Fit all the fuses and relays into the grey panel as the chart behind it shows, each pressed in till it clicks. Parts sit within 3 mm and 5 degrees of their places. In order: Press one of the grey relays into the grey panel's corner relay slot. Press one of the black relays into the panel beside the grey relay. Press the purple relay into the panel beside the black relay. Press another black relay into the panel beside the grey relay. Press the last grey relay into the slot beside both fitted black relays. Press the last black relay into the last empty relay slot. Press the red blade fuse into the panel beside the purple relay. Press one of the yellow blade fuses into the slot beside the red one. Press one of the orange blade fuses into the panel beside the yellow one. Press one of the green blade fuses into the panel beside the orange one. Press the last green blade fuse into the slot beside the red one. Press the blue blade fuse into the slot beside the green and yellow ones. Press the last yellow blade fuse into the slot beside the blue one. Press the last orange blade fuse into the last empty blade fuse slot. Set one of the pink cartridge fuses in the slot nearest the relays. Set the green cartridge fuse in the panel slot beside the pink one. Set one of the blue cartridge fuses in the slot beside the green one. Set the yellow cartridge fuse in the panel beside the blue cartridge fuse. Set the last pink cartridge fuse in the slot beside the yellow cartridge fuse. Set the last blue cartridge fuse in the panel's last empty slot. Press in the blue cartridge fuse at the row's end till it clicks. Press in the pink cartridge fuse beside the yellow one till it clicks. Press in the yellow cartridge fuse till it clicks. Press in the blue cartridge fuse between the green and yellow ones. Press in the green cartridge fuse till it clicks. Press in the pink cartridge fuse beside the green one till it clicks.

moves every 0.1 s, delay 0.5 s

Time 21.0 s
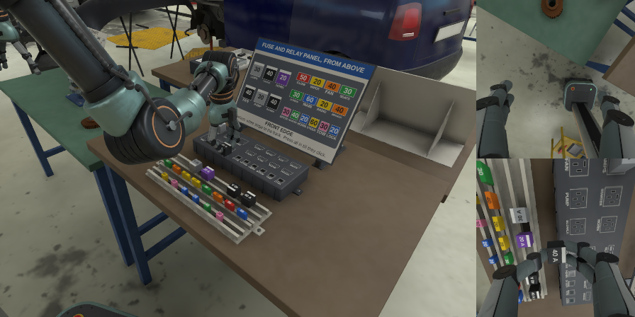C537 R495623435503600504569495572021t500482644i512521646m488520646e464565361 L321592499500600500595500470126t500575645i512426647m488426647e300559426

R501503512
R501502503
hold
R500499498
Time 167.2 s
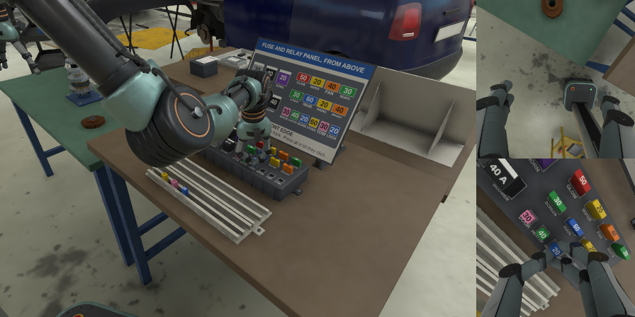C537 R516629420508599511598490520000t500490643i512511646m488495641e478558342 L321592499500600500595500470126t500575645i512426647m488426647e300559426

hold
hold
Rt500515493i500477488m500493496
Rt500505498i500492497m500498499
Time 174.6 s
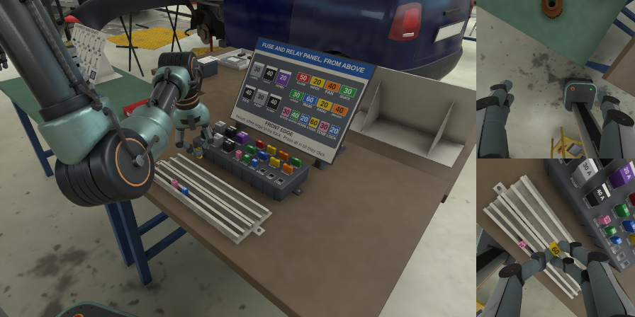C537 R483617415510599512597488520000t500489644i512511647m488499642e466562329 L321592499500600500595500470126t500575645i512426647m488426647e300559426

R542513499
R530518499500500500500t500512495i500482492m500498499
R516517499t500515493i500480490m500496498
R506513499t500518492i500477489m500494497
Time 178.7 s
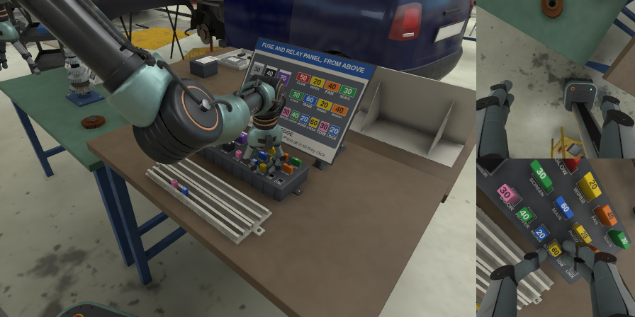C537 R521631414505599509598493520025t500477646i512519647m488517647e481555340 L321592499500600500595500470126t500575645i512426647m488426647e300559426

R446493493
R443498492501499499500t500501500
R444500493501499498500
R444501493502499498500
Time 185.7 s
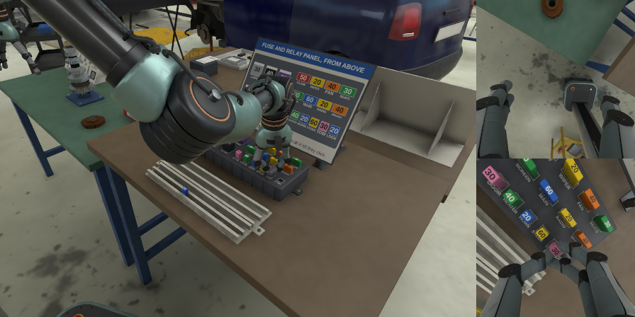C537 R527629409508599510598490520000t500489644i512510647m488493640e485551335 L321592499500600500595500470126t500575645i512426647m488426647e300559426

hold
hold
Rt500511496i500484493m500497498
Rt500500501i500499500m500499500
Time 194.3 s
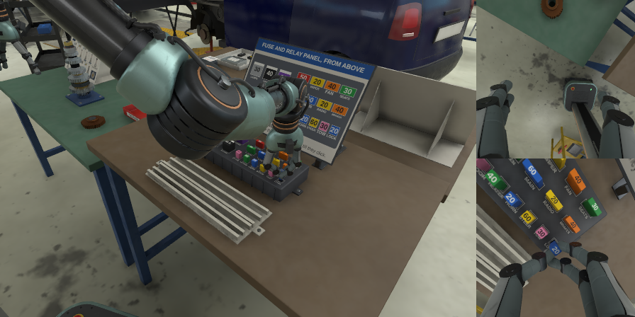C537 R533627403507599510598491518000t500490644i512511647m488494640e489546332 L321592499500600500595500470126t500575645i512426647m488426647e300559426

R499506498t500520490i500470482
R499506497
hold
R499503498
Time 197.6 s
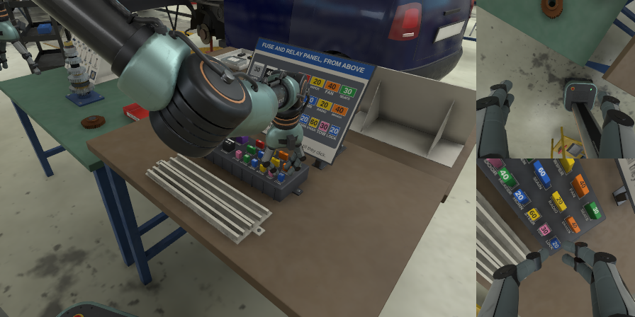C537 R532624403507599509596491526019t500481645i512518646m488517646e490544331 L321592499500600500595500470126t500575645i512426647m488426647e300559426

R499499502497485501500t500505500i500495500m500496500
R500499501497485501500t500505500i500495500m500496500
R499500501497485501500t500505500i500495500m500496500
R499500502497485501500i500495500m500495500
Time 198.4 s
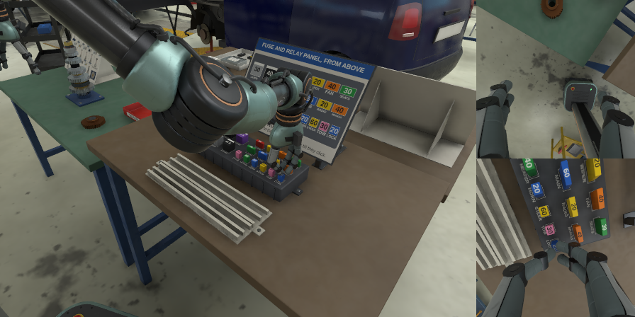C537 R533625405501600504581497559000t500493645i512507647m488508646e489547338 L321592499500600500595500470126t500575645i512426647m488426647e300559426

R498508498t500512494i500490495m500491496
R498509498t500504498i500496499m500497499
R498512497t500508496i500493497m500494497
R499513497t500512494i500490496m500491496
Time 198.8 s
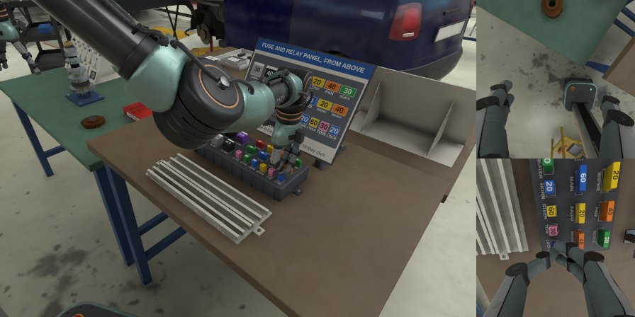C537 R533626406500600500569500573000t500496645i512505646m488505646e488549342 L321592499500600500595500470126t500575645i512426647m488426647e300559426

R499510498i500490495
R499509498
R499506498
R499503498
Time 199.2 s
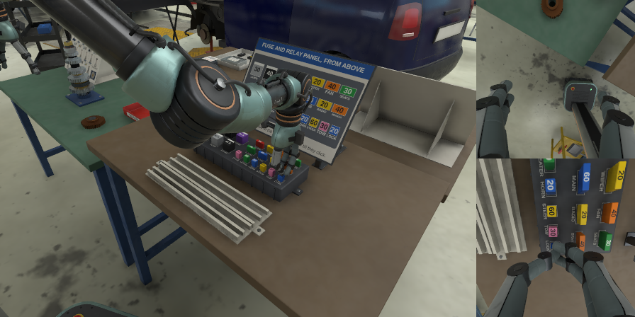C537 R533628405501600500568499573000t500498644i512504645m488504645e487550343 L321592499500600500595500470126t500575645i512426647m488426647e300559426

hold
R499502498
hold
hold
R499498499
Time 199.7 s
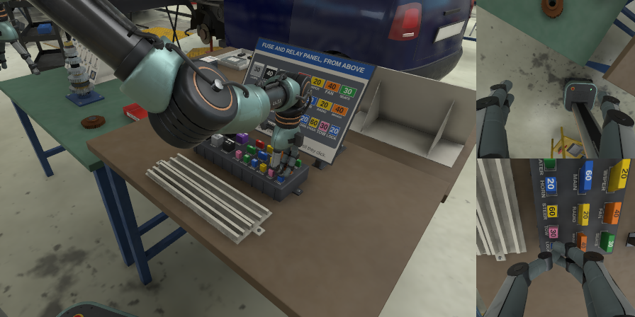C537 R533628406501600500568499573000t500499643i512503645m488504645e487550343 L321592499500600500595500470126t500575645i512426647m488426647e300559426

R499493499
R496490503
R491491507
R487495510
R486498511
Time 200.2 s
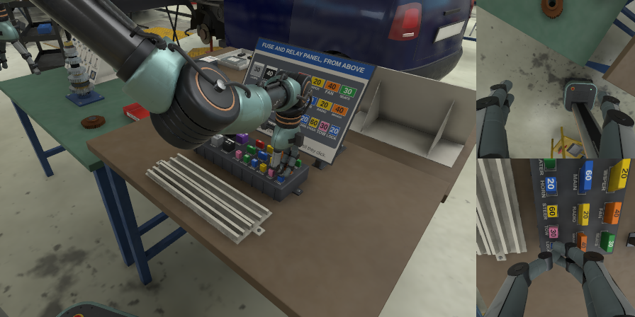C537 R533628406501600500568499573000t500499644i512503645m488504645e487550343 L321592499500600500595500470126t500575645i512426647m488426647e300559426

R490502508
R494506504
R498508500t500509495i500492497m500493497
R498509498t500502498i500497499m500498499
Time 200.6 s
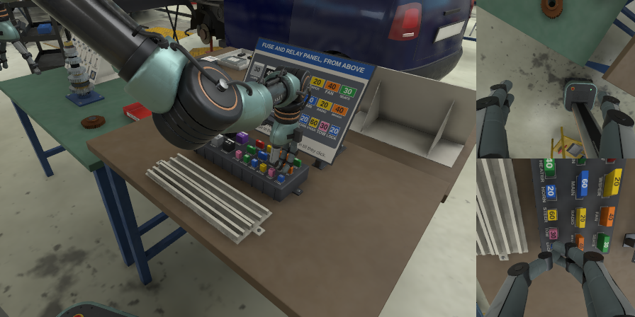C537 R530625408500600500568500573000t500499644i512503645m488504645e487550343 L321592499500600500595500470126t500575645i512426647m488426647e300559426

R498511497t500507496i500493497m500494497
R498513496t500511494i500490496m500491496
R499511498t500512494
Ri500490496
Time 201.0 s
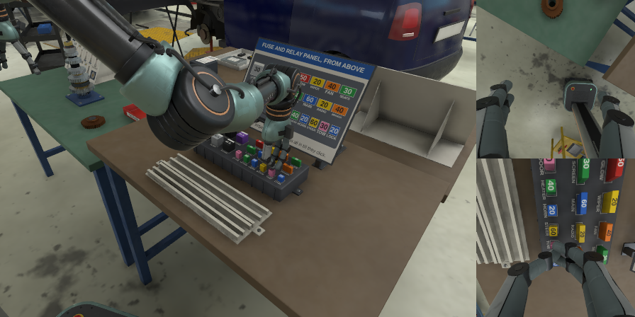C537 R527627411501600500569499573000t500499644i512503645m488504645e485552345 L321592499500600500595500470126t500575645i512426647m488426647e300559426

R499506497
R499503497
R499502497
hold
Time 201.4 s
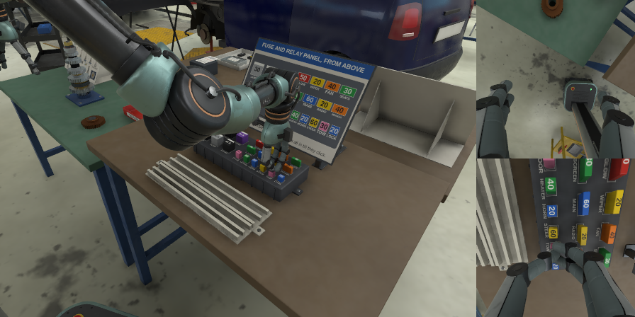C537 R527628411501600501568499573000t500499643i512503645m488504645e484553346 L321592499500600500595500470126t500575645i512426647m488426647e300559426

hold
Rm500491496
R499502498
R499498498
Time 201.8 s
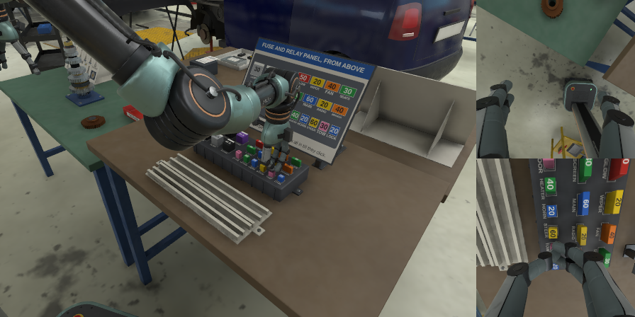C537 R527628411501600501568499573000t500499643i512503645m488504645e484553346 L321592499500600500595500470126t500575645i512426647m488426647e300559426

R498493499
R495490503
R491491507
R487495510
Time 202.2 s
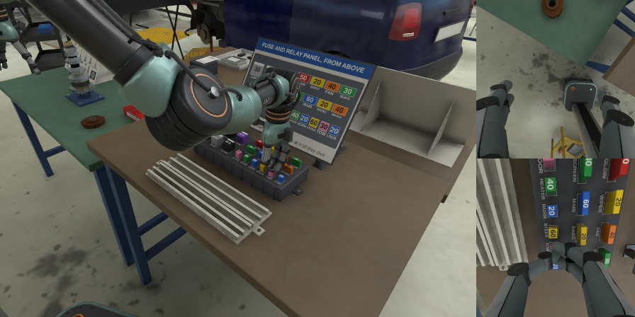C537 R527628411501600500568499573000t500499643i512503645m488504645e484552345 L321592499500600500595500470126t500575645i512426647m488426647e300559426

R486498511
R490502508
R495506504
R498508500t500506497i500494497m500495498
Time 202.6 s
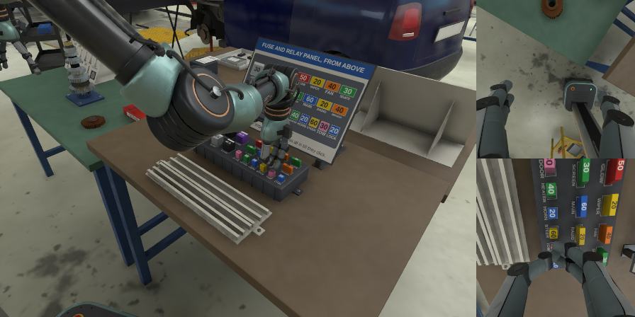C537 R525625412500600500569500573000t500499643i512503645m488504645e484552345 L321592499500600500595500470126t500575645i512426647m488426647e300559426

R499510498t500499500i500500501m500501500
R499511497t500502500i500498500m500499500
R498513496t500507497i500494498m500494498
Rt500512494i500490495m500490496
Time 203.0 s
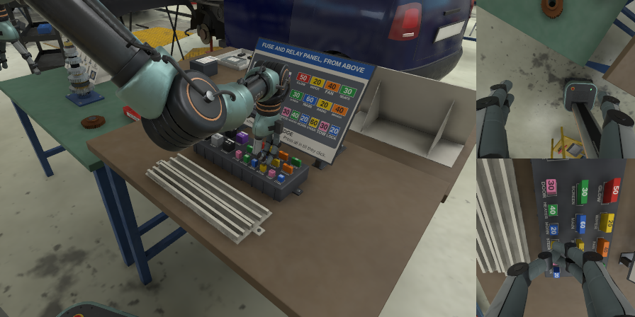C537 R521626416500600500569500573000t500499643i512503645m488504645e482555348 L321592499500600500595500470126t500575645i512426647m488426647e300559426

hold
R500505497
R500502497
hold
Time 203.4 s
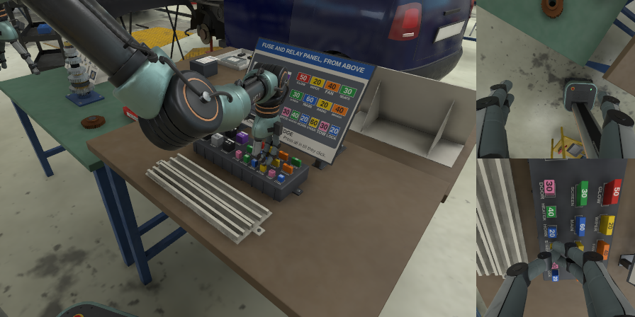C537 R521627417501600501568498573000t500499643i512503645m488505645e481555349 L320592498500600500595500470126t500575645i512426647m488426647e300559426

hold
hold
hold
R500497498
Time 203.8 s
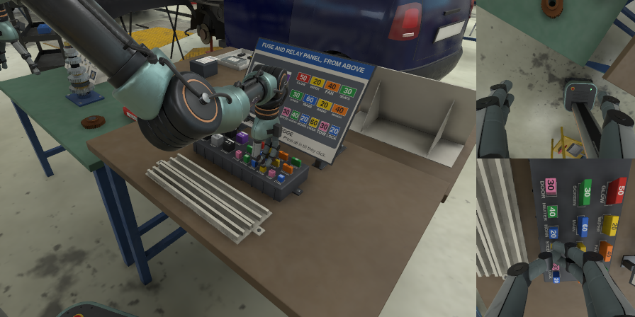C537 R521628416501600500568499573000t500499643i512503645m488504645e481555349 L321592499500600500595500470126t500575645i512426647m488426647e300559426

R499493499
R496490503
R491491506
R487495510
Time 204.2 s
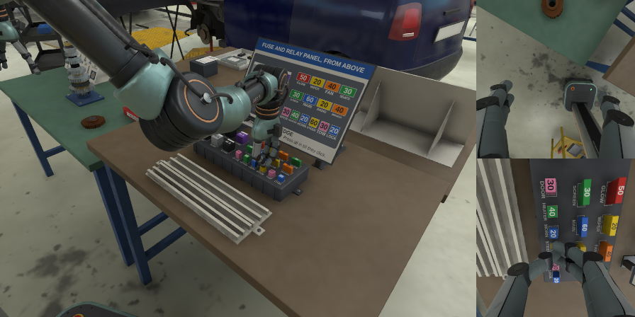C537 R521628416501600501568499573000t500499643i512503645m488503645e481555348 L321592499500600500595500470126t500575645i512426647m488426647e300559426

R486498511
R490503508
R495506503
R498508500t500506497i500495498m500495498
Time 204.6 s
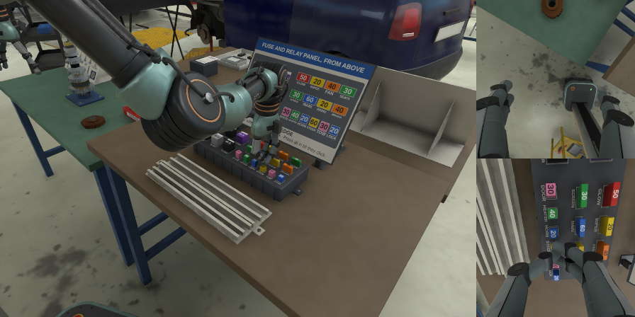C537 R520625418500600500569500573000t500499643i512503645m488503645e481555348 L321592499500600500595500470126t500575645i512426647m488426647e300559426

R499509499t500499500i500500501m500501500
R498511497t500504498i500496499m500497499
R498513496t500509495i500492496m500492497
R498514496t500512494i500490495m500491496
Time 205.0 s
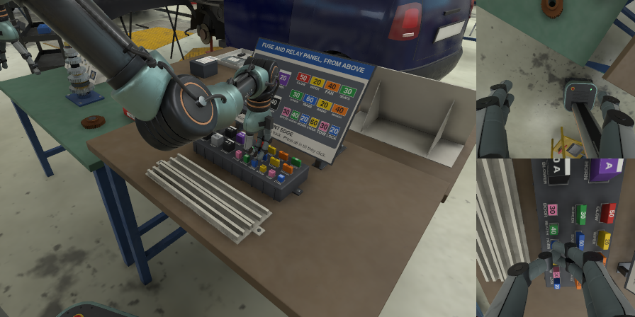C537 R516626421500600500569500573000t500499643i512503645m488503645e478557351 L321592499500600500595500470126t500575645i512426647m488426647e300559426

R499512497
R499505498i500491496
R499502498
hold
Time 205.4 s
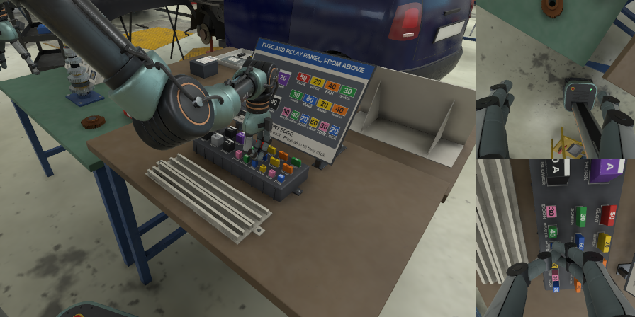C537 R516627422501600501568498573000t500499643i512503645m488504645e478558352 L320592498500600500595500470126t500575645i512426647m488426647e300559426

R499502498
hold
hold
R499497498
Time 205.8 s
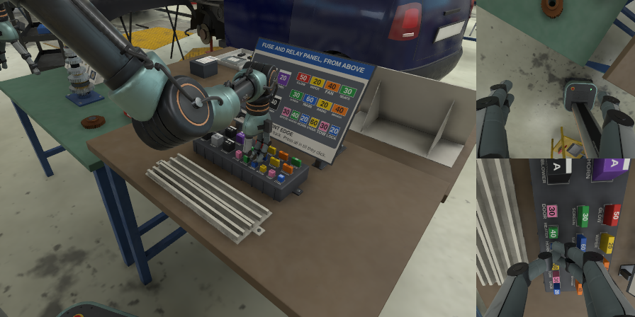C537 R516628422501600500568499573000t500499643i512502645m488503645e477558352 L321592499500600500595500470126t500575645i512426647m488426647e300559426

R499493499
R496490503t500511494
R491491507
R487494510
R486498511
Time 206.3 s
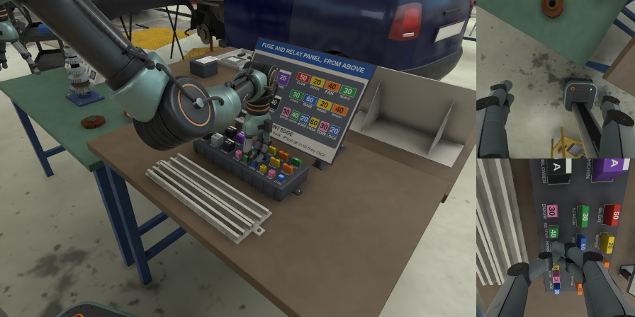C537 R516628422501600500568499573000t500499643i512502645m488503645e478558352 L321592499500600500595500470126t500575645i512426647m488426647e300559426

R490503508
R495506503
R498508500t500505498i500495498m500496499
R499509498t500498501i500500501m500501501
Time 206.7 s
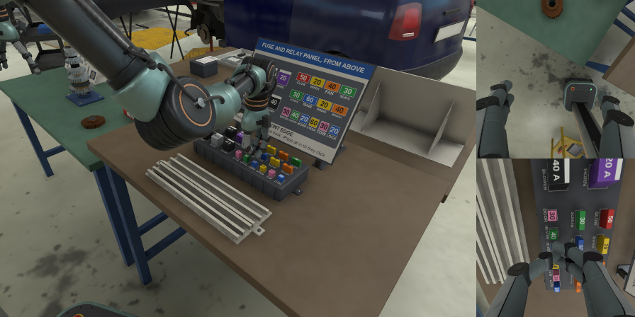C537 R514625424500600500569500573000t500499643i512503645m488503645e477559353 L321592499500600500595500470126t500575645i512426647m488426647e300559426

R499511497t500501500i500499500m500499500
R498513496t500507497i500494498m500494498
R499514496t500511494i500490496m500491496
R499513496
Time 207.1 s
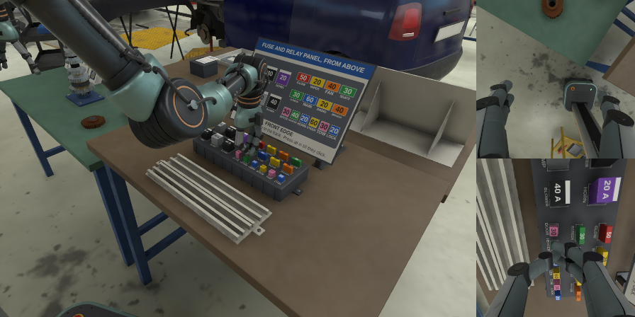C537 R510626427500600500569500573000t500499643i512503645m488503645e474560356 L321592499500600500595500470126t500575645i512426647m488426647e300559426

R499510496
R499506496
hold
hold
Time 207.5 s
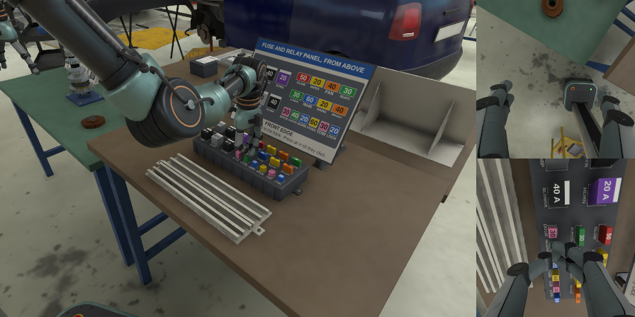C537 R510627427502600501568498573000t500499643i512503645m488504645e474560356 L320592498500600500595500470126t500575645i512426647m488426647e300559426

hold
hold
hold
R499507496
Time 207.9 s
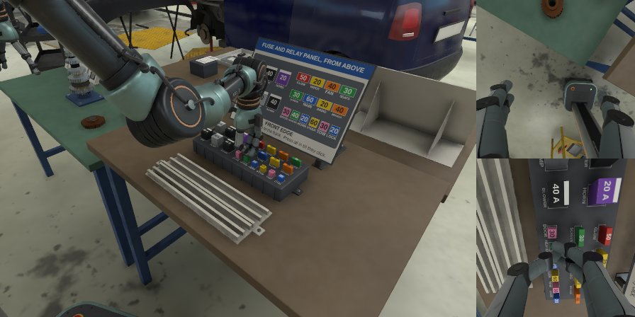C537 R510627427501600501568499573000t500500643i512502645m488503644e474560356 L321592499500600500595500470126t500575645i512426647m488426647e300559426

R499511496
R498514495
hold
R497514494
hold
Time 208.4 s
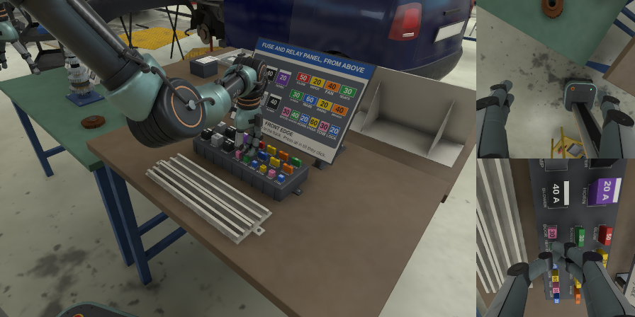C537 R510627427501600501568499573000t500500643i512502645m488503644e474560356 L321592499500600500595500470126t500575645i512426647m488426647e300559426

R499510497
R500510497
R500510496
R501510497
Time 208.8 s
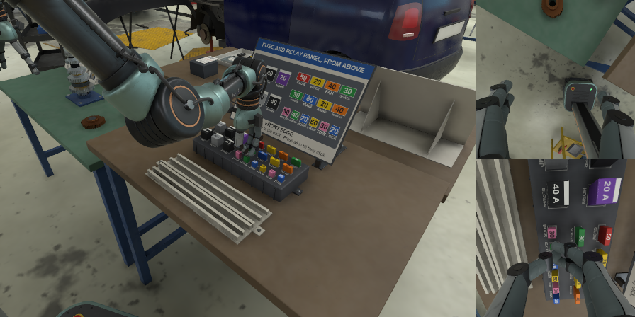C537 R510628427501600501568498573000t500500642i512502645m488503644e473560356 L320592499500600500595500470126t500575645i512426647m488426647e300559426

R501509498
R500505498
R500502497
R500501497
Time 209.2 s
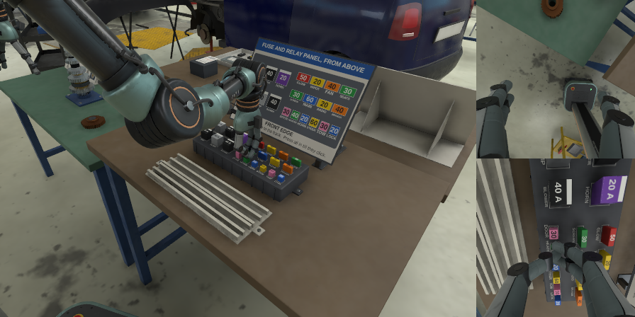C537 R510628427501600501568499573000t500500642i512502645m488503644e473560356 L320592499500600500595500470126t500575645i512426647m488426647e300559426

hold
hold
R500497498
R499492499
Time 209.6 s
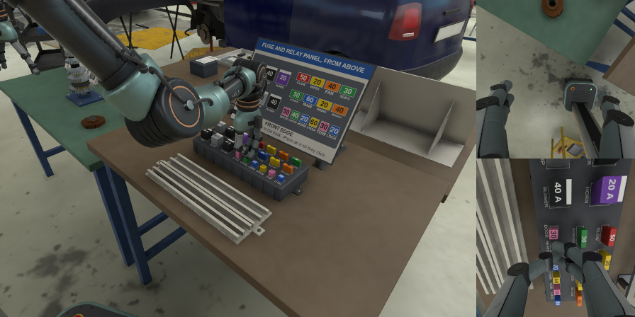C537 R510628427501600500568499573000t500500642i512502645m488503644e474560356 L321592499500600500595500470126t500575645i512426647m488426647e300559426

R496490503
R492492507
R487495510
R486498511
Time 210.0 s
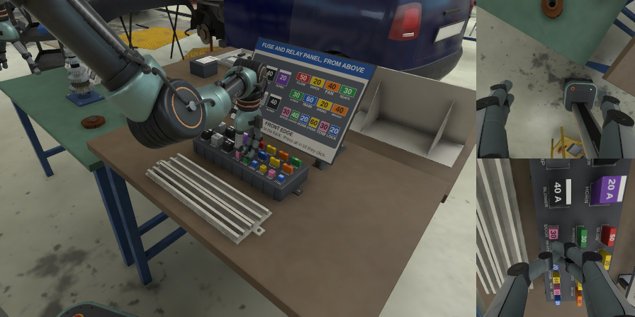C537 R510628427501600500569499573000t500500643i512502645m488503645e474560356 L321592499500600500595500470126t500575645i512426647m488426647e300559426

R490503508
R495506503
R498508499t500505498i500495498m500496499
R499510498t500498501i500501500m500501501
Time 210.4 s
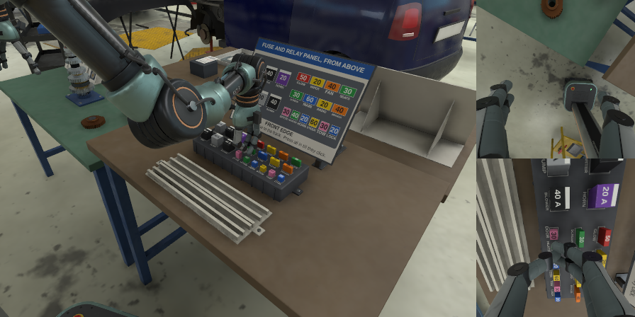C537 R508625429500600500569500573000t500499643i512502645m488503645e472561358 L321592499500600500595500470126t500575645i512426647m488426647e300559426

R499511497t500498501i500502501m500502501
R499513496t500503498i500498499m500498499
Rt500509495i500493497m500493497
Rt500511494i500491496m500491496
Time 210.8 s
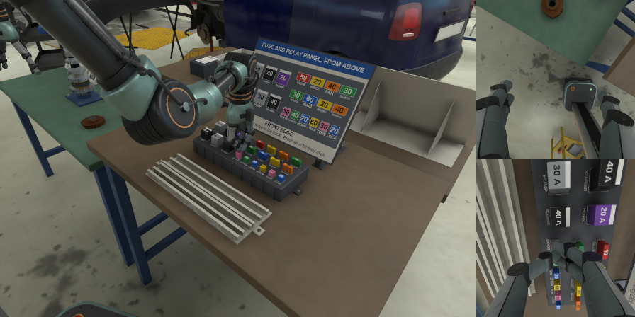C537 R504626432500600500569500573000t500499643i512502645m488503645e470562360 L321592499500600500595500470126t500575645i512426647m488426647e300559426

R499505497t500511494
R499502497t500511495
R499501497
hold
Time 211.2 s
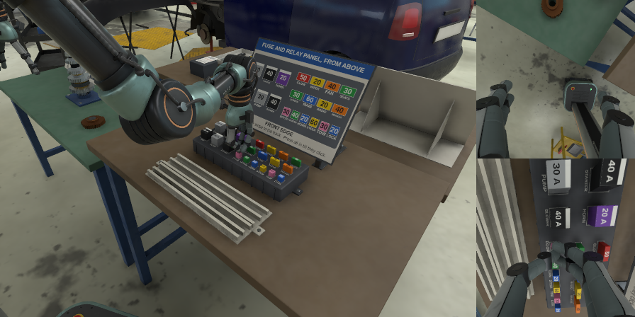C537 R504628432501600501568499573000t500498643i512502645m488504645e470562361 L321592498500600500595500470126t500575645i512426647m488426647e300559426

hold
R499492497t500510495
R499480497t500497499i500503500m500503500
R499462498t500476503i500524502m500522502
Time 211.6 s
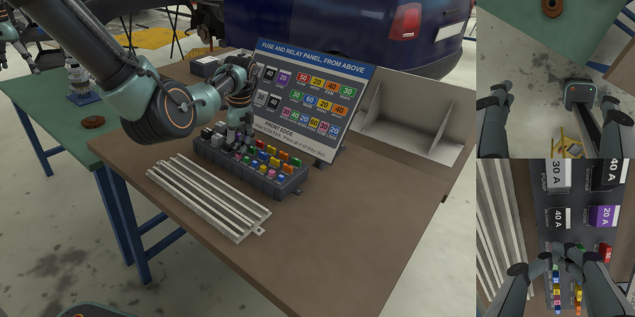C537 R505628432501600501568499573000t500500643i512502645m488503644e470562360 L321592499500600500595500470126t500575645i512426647m488426647e300559426

R497450496t500463503i500538502m500537502
R491448490t500461502
R485452483i500522500m500522500
R479470477i500510499
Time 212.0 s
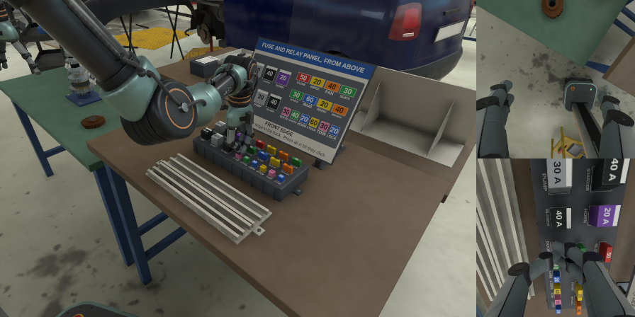C537 R504626432500600500569500573000t500500643i512503645m488503645e471562359 L321592499500600500595500470126t500575645i512426647m488426647e300559426

R477488475t500496500
R481498480
R489499488
hold
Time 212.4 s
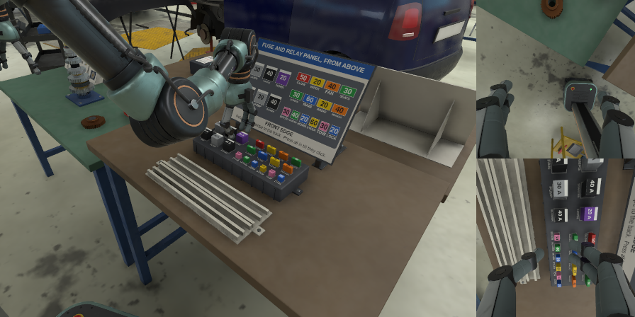C537 R502606429501600501568499573056t500463646i512536648m488536647e477558353 L321592499500600500595500470126t500575645i512426647m488426647e300559426

R499500499
R500500499500500501500
hold
hold
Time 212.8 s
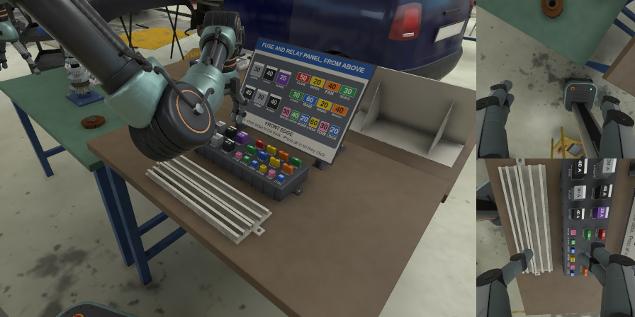C537 R494601421501600501568499573070t500456646i512543647m488542647e478558344 L321592499500600500595500470126t500575645i512426647m488426647e300559426

hold
R499499499
hold
hold
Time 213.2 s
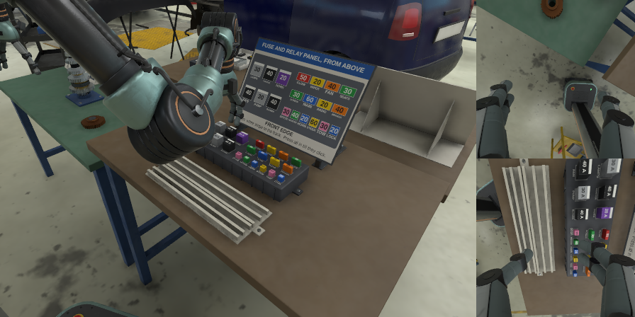C537 R493601421500600500569500573070t500456646i512543647m488543647e478557343 L321592499500600500595500470126t500575645i512426647m488426647e300559426

hold
hold
hold
hold
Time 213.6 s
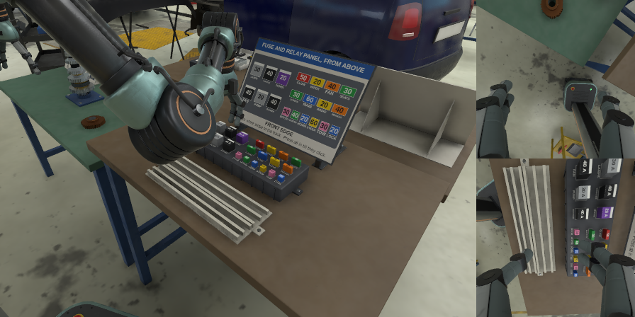C537 R493601420500600500569500573070t500456646i512543647m488543647e478557343 L321592499500600500595500470126t500575645i512426647m488426647e300559426

hold
hold
hold
hold
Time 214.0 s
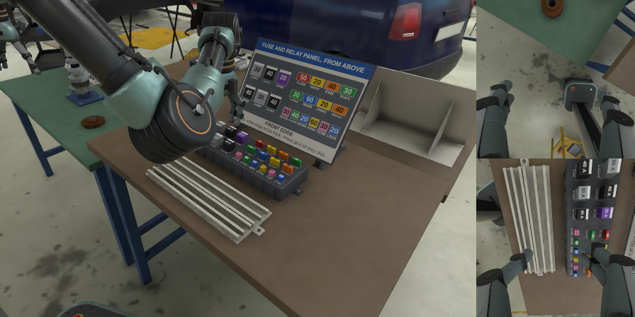C537 R493601421500600500569500573070t500456646i512543647m488543647e478557343 L321592499500600500595500470126t500575645i512426647m488426647e300559426

hold
hold
hold
hold
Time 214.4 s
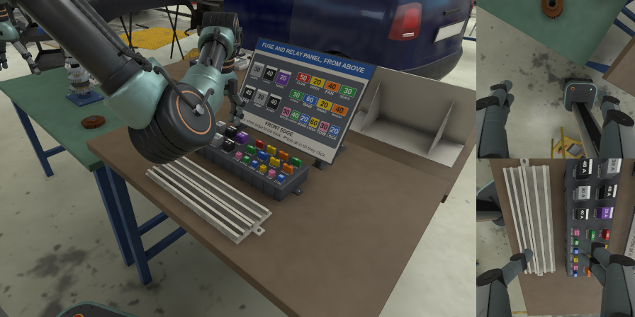C537 R493601421500600500569500573070t500456646i512543647m488543647e478557343 L321592499500600500595500470126t500575645i512426647m488426647e300559426

done
